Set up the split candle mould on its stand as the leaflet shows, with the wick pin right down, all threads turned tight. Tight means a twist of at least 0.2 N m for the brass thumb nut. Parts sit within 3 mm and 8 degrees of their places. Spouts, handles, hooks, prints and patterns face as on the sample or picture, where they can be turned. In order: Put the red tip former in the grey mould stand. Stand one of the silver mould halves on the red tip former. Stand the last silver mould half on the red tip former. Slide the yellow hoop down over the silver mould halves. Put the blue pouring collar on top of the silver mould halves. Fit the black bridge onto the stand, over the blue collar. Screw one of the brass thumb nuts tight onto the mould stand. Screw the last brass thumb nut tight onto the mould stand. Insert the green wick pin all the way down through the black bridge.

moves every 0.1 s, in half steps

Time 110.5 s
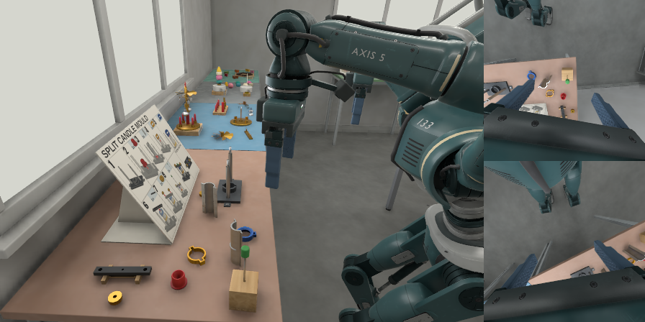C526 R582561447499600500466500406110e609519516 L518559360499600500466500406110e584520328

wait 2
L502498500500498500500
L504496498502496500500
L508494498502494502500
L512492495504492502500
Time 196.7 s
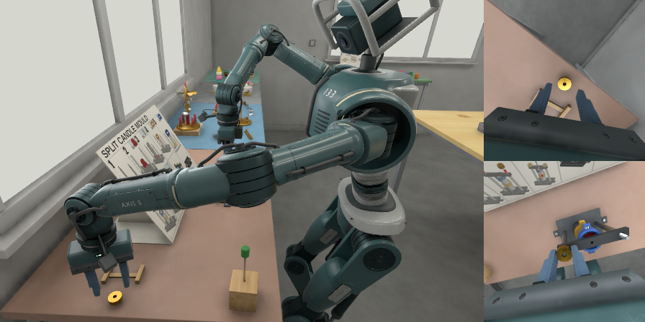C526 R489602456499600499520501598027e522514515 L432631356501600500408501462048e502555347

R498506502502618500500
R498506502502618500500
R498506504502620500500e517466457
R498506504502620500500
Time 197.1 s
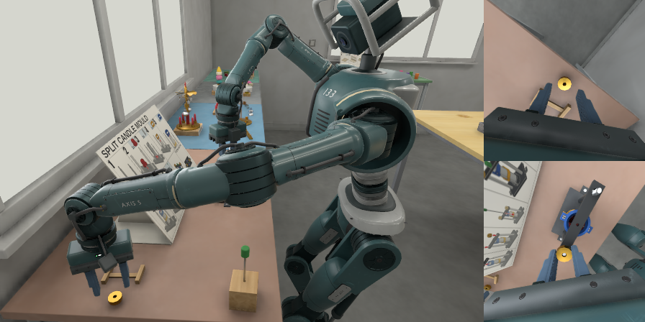C526 R489602456498600499586502551027e525507508 L432631356501600500408501462048e502555347

R498506504502618500500
R500506504502610500500
R500506504502572500500
R500506504502530498500
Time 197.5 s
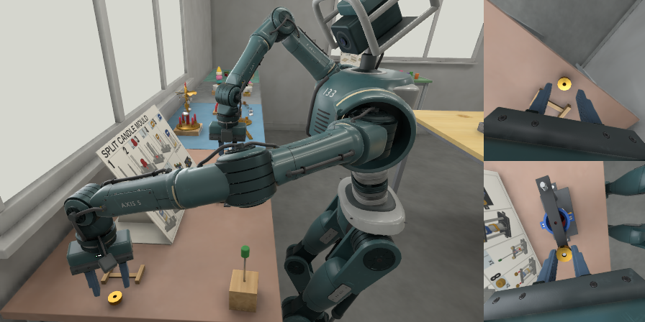C526 R489602456498600500600502492027e529502501 L432632356501600500408501462048e502555347

hold
hold
R500506504502502498511
hold
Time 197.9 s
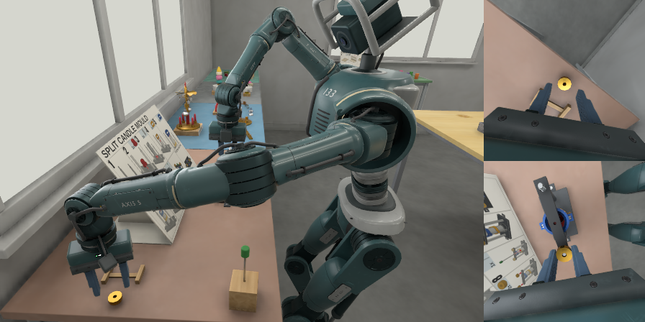C526 R489603456499600501600501490032e529502500 L432631356501600500408501462048e502555347

hold
hold
R500498500500492500500
R500500500500452500500
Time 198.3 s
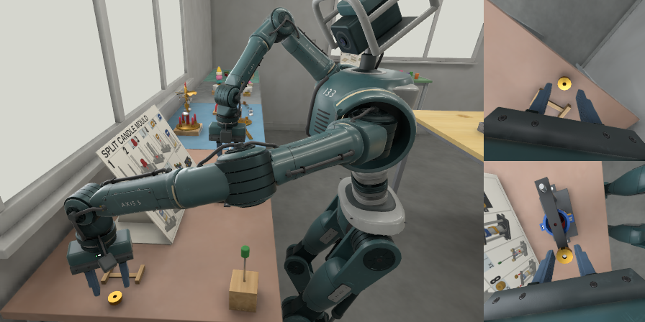C526 R489603456499600501600501495038e528502500 L431631356501600500408501462048e502555347

R500500500500410500500
R500500498498388500500
R500498498498384500500
R500500500500384500500
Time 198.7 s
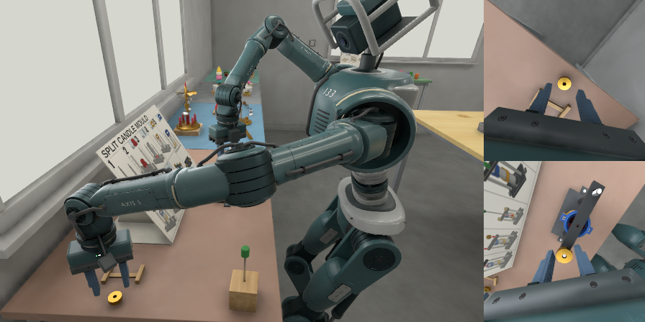C526 R489603456499600500574501568038e525507508 L431631356501600500408501462048e502555347

R500500500500384500500
R500500498500384500500 L500500500
R500498498498384500500
R500500498498382500500
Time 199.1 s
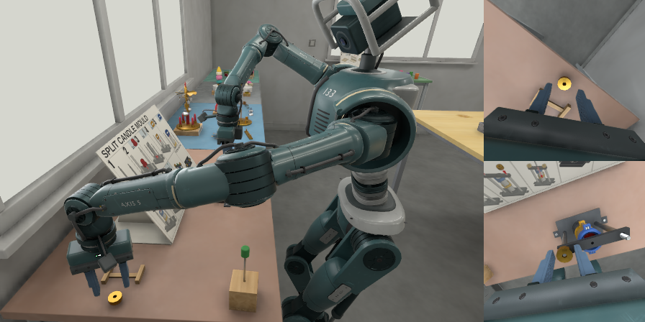C526 R489603456499600499500501600038e521514515 L431631356501600500408501462048e502555347

R500500500500382500500e489528521
R500500500500384500500
R500500500500384500500
R500500500500384500500
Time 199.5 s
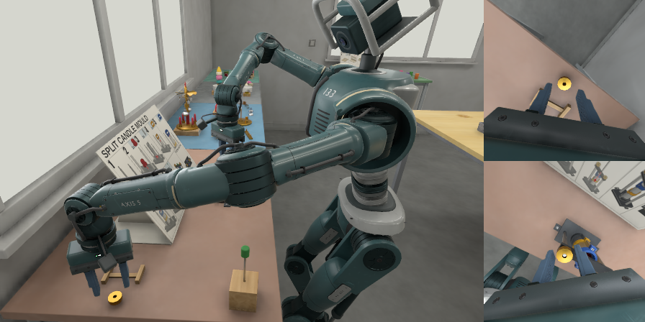C526 R489603456500600499426500567038e519521519 L431631356501600500408501462048e502555347

R500500500500382500500
R500500498500382498500e492524508
R500500500500382498500
R500498500498384500500
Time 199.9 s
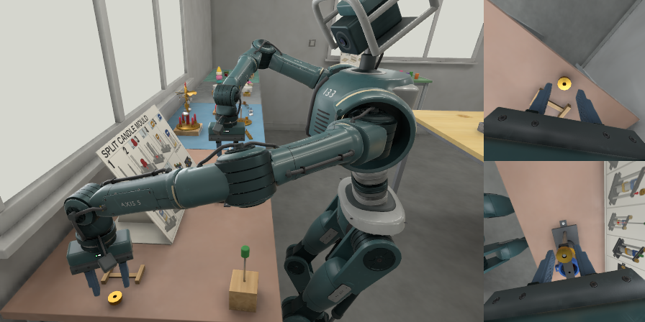C526 R489603456501600500401501489038e517526521 L431631356501600500408501462048e502555347

R500500500498384500500
R500500500500384500500e494520504
R498500500500382500500
R498498500500382500500
